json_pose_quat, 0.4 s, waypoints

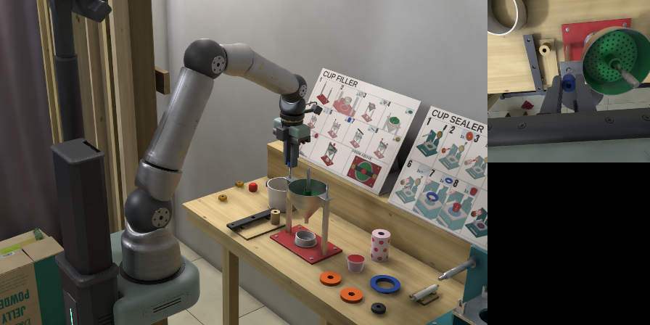R 545 69 241, 0 0 -100, 1 -100 0, 17. Camera -679 -1346 1075, 55 73 -41, 80 -60 0
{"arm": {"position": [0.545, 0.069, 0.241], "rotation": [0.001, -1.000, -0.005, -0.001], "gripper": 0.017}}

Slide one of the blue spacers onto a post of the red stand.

{"arm": {"position": [0.545, 0.068, 0.209], "rotation": [0.004, -1.000, -0.005, -0.003], "gripper": 0.000}}
